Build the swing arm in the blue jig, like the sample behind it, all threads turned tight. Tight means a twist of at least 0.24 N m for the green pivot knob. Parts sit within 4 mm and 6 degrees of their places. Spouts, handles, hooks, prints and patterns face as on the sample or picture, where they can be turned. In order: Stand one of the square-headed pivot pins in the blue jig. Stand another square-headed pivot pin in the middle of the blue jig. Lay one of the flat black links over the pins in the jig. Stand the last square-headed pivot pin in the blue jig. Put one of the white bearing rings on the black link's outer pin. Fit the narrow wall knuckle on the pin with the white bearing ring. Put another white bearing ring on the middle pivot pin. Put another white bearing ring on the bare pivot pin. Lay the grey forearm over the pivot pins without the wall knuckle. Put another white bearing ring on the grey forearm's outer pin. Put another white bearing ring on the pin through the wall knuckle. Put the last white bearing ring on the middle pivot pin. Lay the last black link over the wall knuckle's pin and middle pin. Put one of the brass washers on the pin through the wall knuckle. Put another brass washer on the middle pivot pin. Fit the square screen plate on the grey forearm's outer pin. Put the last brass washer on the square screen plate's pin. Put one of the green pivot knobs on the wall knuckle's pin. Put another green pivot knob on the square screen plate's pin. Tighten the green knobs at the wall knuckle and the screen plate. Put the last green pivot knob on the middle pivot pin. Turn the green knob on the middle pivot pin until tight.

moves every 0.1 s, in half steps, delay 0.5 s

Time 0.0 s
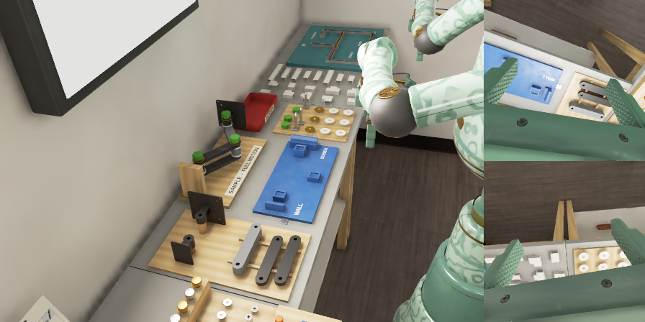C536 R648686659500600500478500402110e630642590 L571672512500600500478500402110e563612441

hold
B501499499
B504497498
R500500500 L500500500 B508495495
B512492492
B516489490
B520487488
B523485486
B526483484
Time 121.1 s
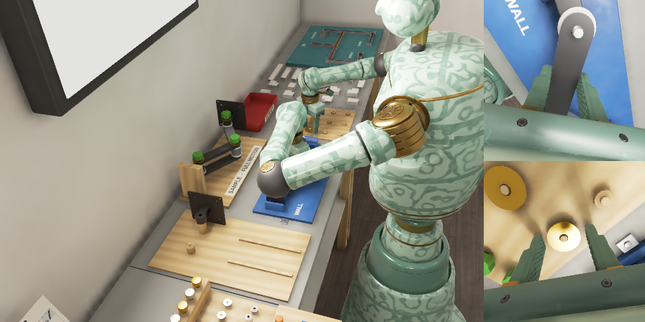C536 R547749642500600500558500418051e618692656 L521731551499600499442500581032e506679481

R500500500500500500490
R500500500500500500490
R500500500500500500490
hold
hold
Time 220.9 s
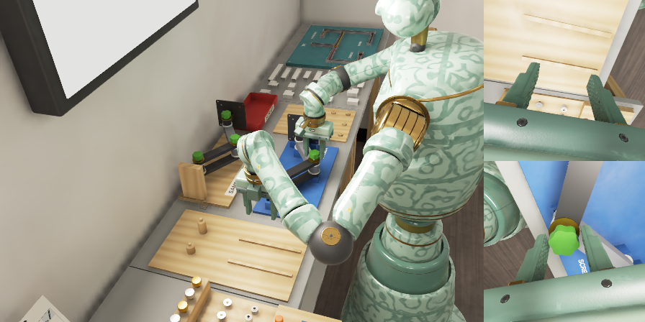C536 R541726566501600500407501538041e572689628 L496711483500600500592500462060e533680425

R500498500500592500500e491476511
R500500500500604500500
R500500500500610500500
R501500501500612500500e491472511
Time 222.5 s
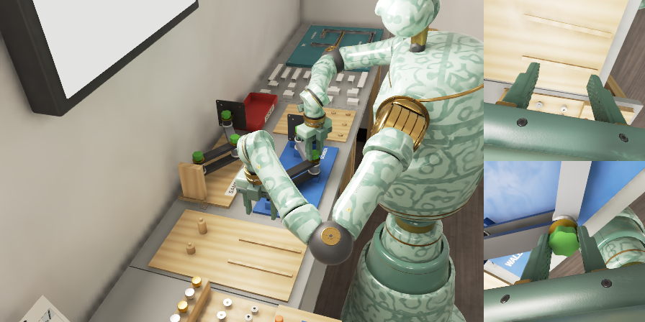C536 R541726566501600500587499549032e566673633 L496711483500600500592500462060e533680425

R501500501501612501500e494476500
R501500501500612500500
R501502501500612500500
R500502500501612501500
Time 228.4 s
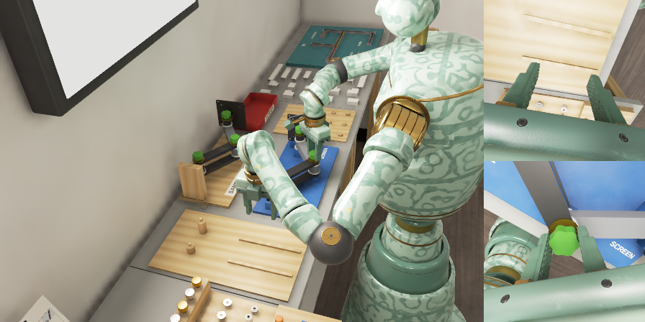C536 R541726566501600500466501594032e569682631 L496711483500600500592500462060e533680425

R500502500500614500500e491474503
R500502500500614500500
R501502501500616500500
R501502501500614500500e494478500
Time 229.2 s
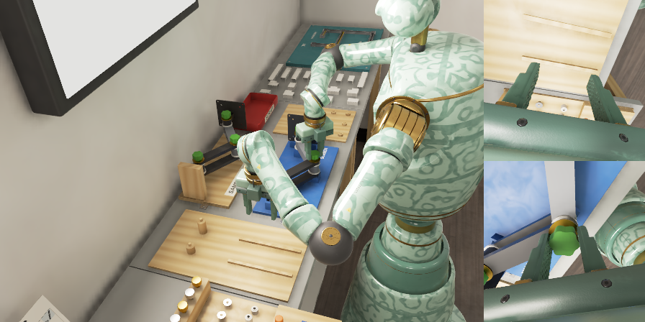C536 R541726566500600500596500526032e565670634 L496711483500600500592500462060e533680425

R501502501500614500500e496478498
R501502501500616500500
R501502501500616500500
R501502501500614500500
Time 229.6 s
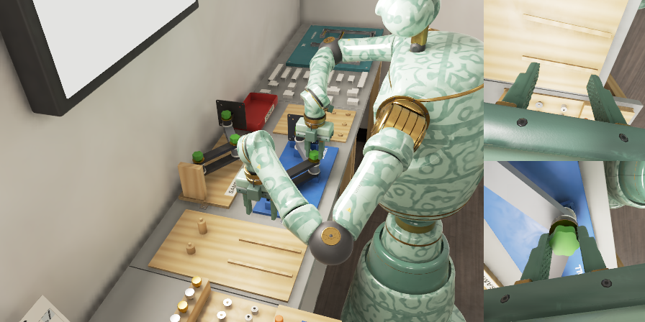C536 R541726566500600500585500447032e564664634 L496711483500600500592500462060e533680425

R500502503501614499500e495476494
R500502503501608499500
R500502503501570501500
R501502501501528501500
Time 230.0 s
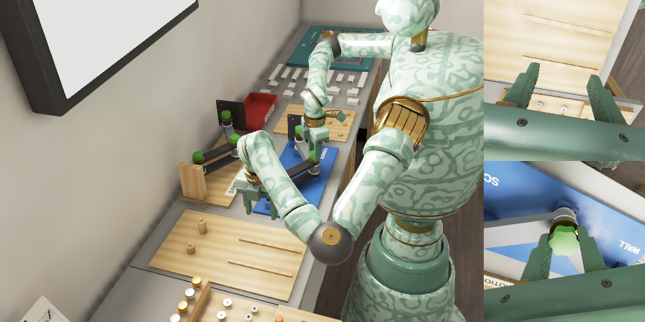C536 R541726566501600500519500402032e563658633 L496711483500600500592500462060e533680425

hold
hold
R500500500500500500500
hold
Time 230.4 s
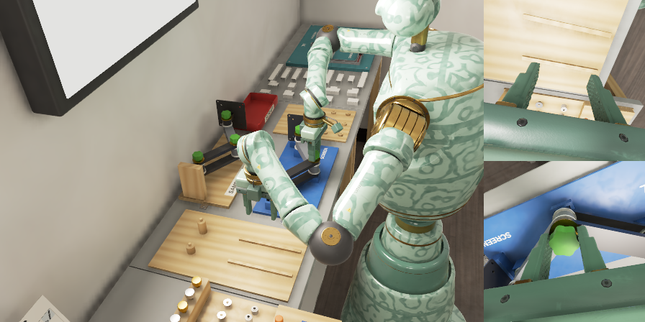C536 R541726565501600499442500418032e562653632 L496711483500600500592500462060e533680425

hold
hold
R500500500500500500500
hold
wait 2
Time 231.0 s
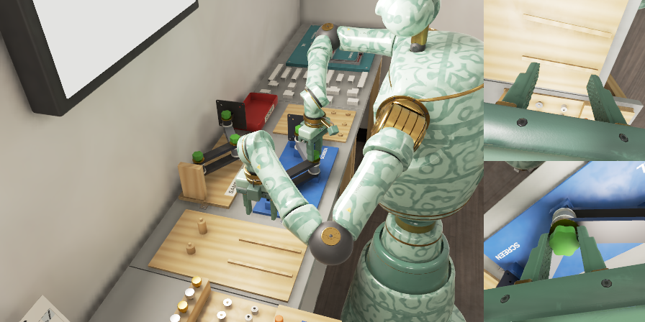C536 R541726565501600499432500426032e561651632 L496711483500600500592500462060e533680425

R501500501500494500510
R501500501501464501509
R501502501500432500500
R500502500500406500500
R500500500500394500500e505530506
R500498500500388500500
R501500499500386500500
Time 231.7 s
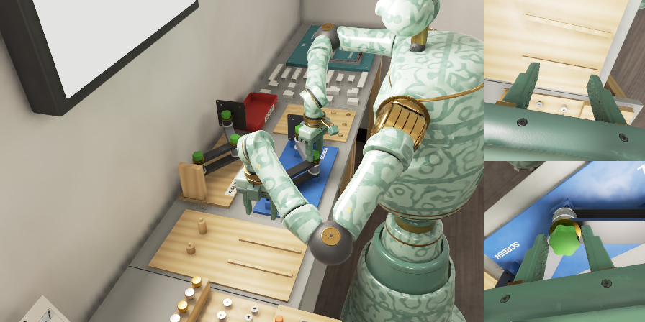C536 R541727566501600500435500424042e561651632 L496711483500600500592500462060e533680425

R500500500500384500500
R500500500500384500500e508532503
R500500500500386500500
R501500499500386500500
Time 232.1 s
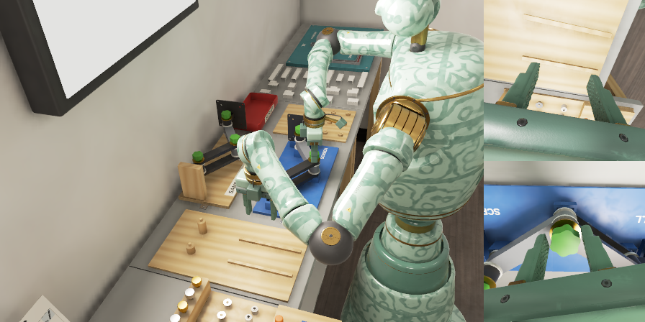C536 R541727566501600500497500400041e562656633 L496711483500600500592500462060e533680425

R501498499500386500500
R501498499500386500500e507532499
R500498500500384500500
R501500501500384500500
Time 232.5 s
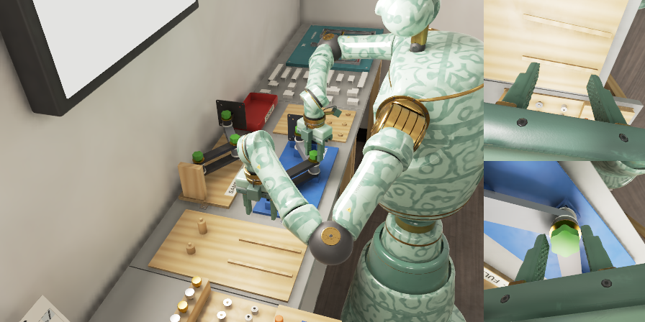C536 R541727566501600500572499430041e563661633 L496711483500600500592500462060e533680425

R500500500500386500500
R501500499499386501500
R501500499499386501500e510534496
R501500501500386500500
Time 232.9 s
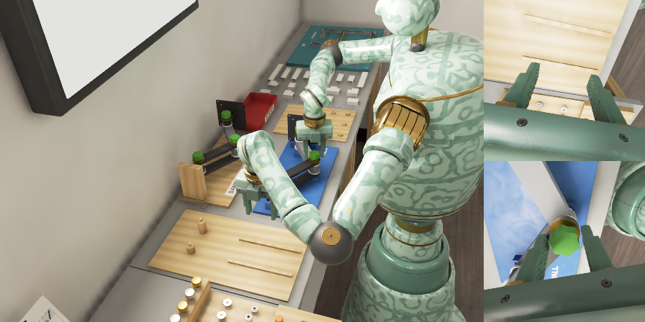C536 R541727566501600500600499505041e565667633 L496711483500600500592500462060e533680425

R500500500500384500500
R499498499500384500500e509530492
R501498499501386501500
R501498499501388501500
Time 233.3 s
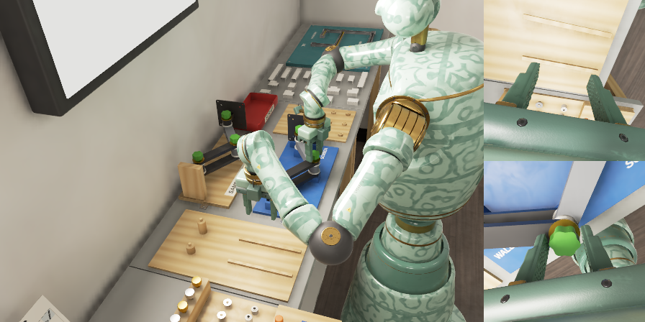C536 R541727566501600499564500576041e566673633 L496711483500600500592500462060e533680425

R500500500500386500500e513532490
R500500500500384500500
R500500500500386500500
R501500499500392500500e510530488
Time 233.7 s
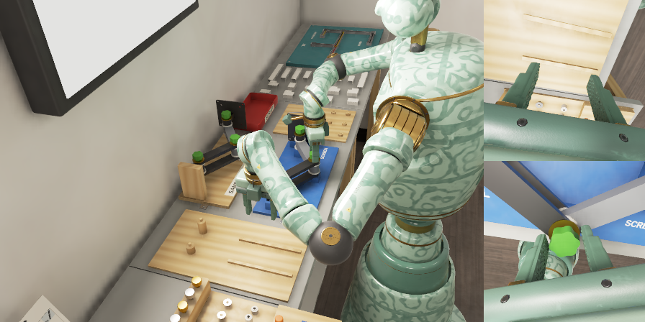C536 R541727566501600500487501599041e568679632 L496711483500600500592500462060e533680425

R500500500500432500500
R503500500500472500500
R501498501
hold
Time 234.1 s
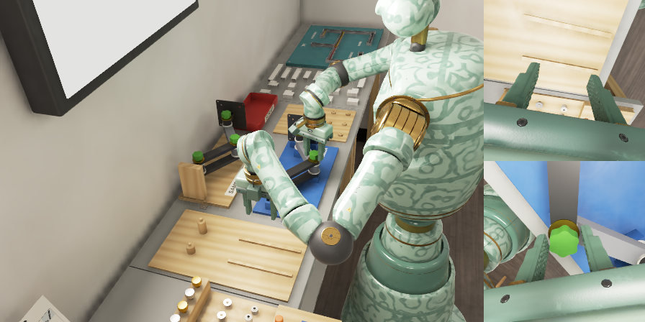C536 R541727566501600500419501558041e570685630 L496711483500600500592500462060e533680425

hold
hold
R500500500500534500460
R501500499500568500500
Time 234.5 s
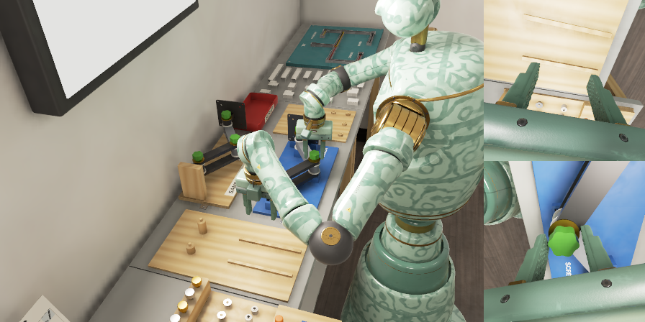C536 R541727566501600500402501520041e572689628 L496711483500600500592500462060e533680425

R500500500500594500500e491476511
R500500500500606500500
R500500500500614500500
R500500500500616500500e493474510
R500500500500616500500
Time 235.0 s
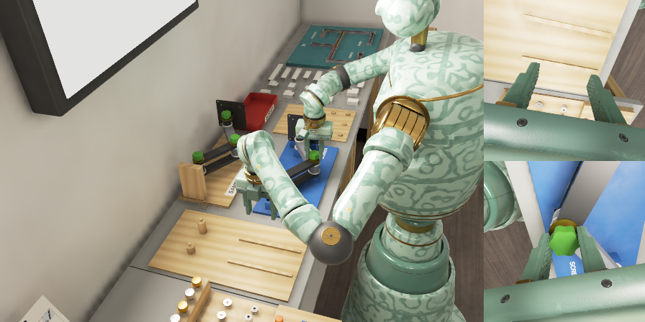C536 R541727566501600500407501536032e572688629 L496711483500600500592500462060e533680425

R500500500500616500500
R500500500499614501500e491474508
R500500500499614501500
R500500500500614500500
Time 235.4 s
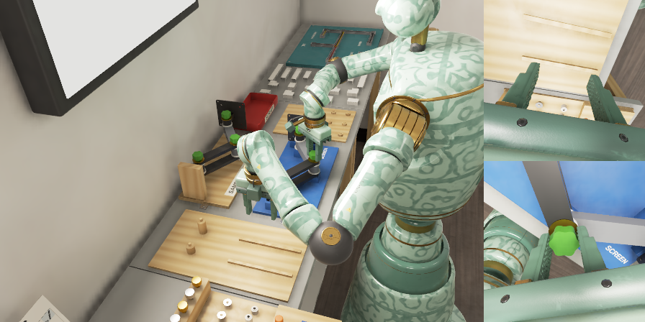C536 R541727566501600500457500590032e569682631 L496711483500600500592500462060e533680425

R500500500500616500500e494476503
R500500500501616501500
R500500500501614501500
R500500500500614500500
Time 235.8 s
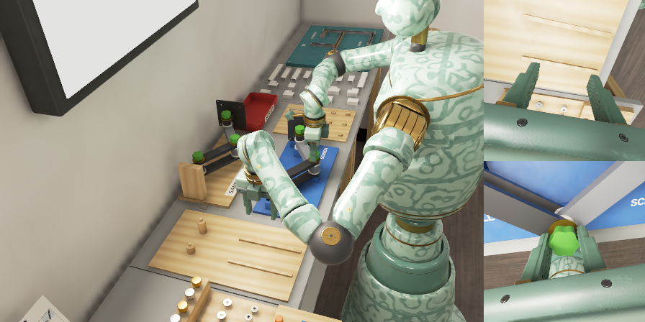C536 R541727566501600500537500593032e567676633 L496711483500600500592500462060e533680425

R500500500501616501500e494478503
R500502500501616501500
R501502501501616501500
R501502501501616501500
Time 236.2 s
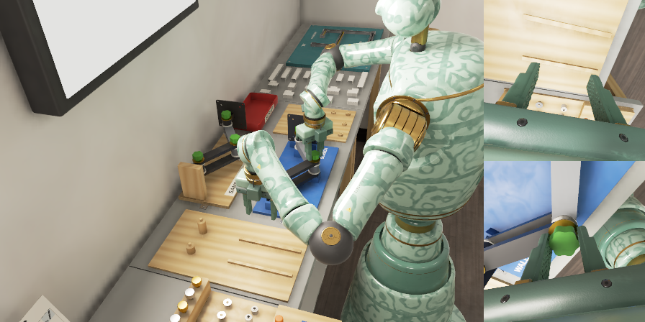C536 R541727566501600500593499535032e566671633 L496711483500600500592500462060e533680425

R501502501501614501500
R500502503501614501500e494476497
R500502503501614499500
R500502503501616499500
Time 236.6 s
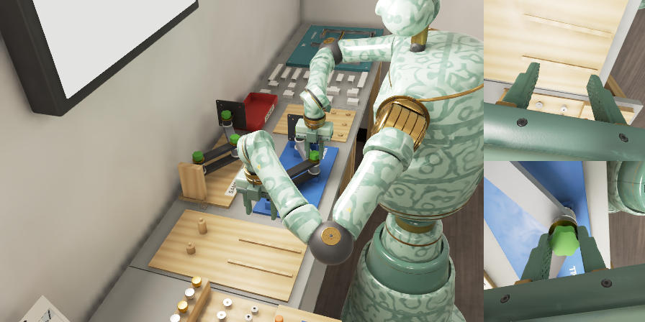C536 R541727566501600500589499455032e564665634 L496711483500600500592500462060e533680425

R501502501503616500500
R501502501503616500500e493476493
R500502503503608500500
R500502503501570499500
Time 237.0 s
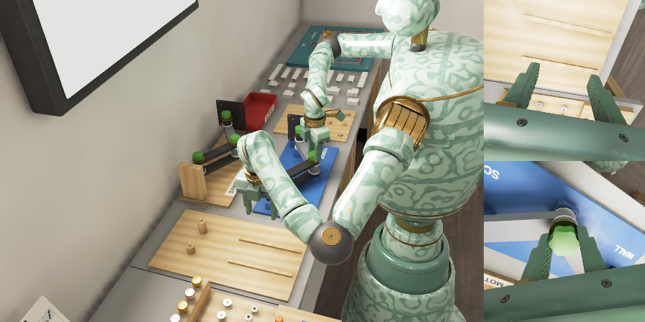C536 R541727565501600499528499404032e563659633 L496711483500600500592500462060e533680425

R501502504501528499500
hold
hold
R501500501500500500500
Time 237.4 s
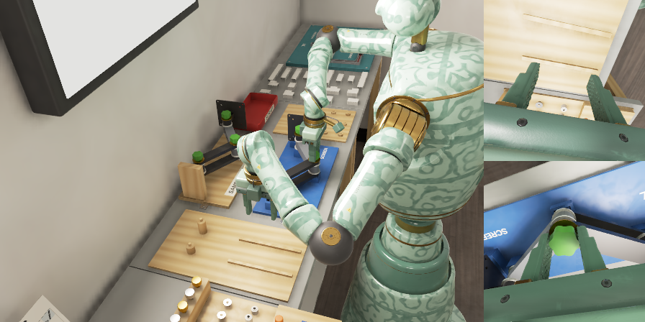C536 R541727565501600499449500414032e562654632 L496711483500600500592500462060e533680425

hold
hold
hold
R500500500500500500500
hold
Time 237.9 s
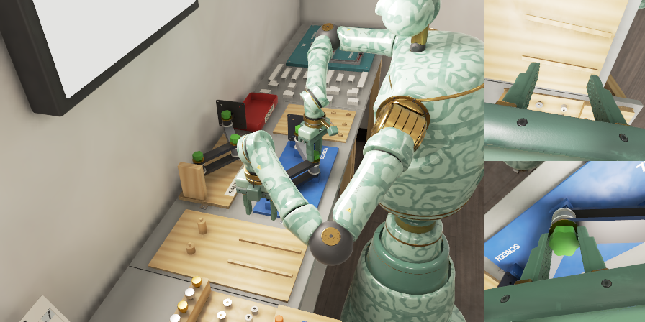C536 R541727565501600499431500427032e562652632 L496711483500600500592500462060e533680425

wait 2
R501500501500494500510
R501500501503464500509
R501502501503434500500
R500500500501408499500
R500500500500394500500
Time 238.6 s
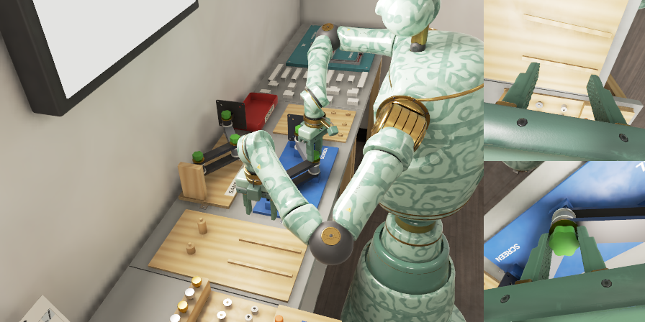C536 R541727565501600499431499428032e562652632 L496711483500600500592500462060e533680425

R501500499500386500500e507532507
R501500499500384500500
R500498500500384500500
R500498500500386500500
